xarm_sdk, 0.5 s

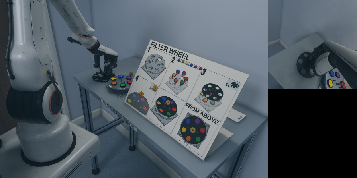R 566 195 885, -1 0 -100, 100 -4 -1, 16, tips 22 47 176, 33 87 178, 9 81 178, -14 57 86, -30 57 78. Base. Camera -191 -490 1408, 71 46 -53, 55 -84 0
arm.set_servo_cartesian([566.4, 194.8, 885.4, -179.5, 0.0, 87.5])
arm.set_gripper_position(99)
arm.move_thumb(21.5, 47.0, 176.0)
arm.move_index(33.4, 87.2, 177.8)
arm.move_middle(8.8, 81.0, 177.5)
arm.move_ring(-13.8, 56.7, 86.5)
arm.move_little(-29.8, 56.7, 77.9)
base.move(0.0, 0.0, 0.0)

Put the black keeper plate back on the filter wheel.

arm.set_servo_cartesian([564.3, 183.5, 942.9, -179.5, 0.0, 87.5])
arm.set_gripper_position(5)
arm.move_thumb(22.5, 58.4, 173.1)
arm.move_index(32.5, 80.9, 176.0)
arm.move_middle(8.6, 77.0, 175.8)
arm.move_ring(-14.2, 58.2, 81.1)
arm.move_little(-30.4, 58.8, 72.3)
base.move(0.0, -0.2, 0.0)
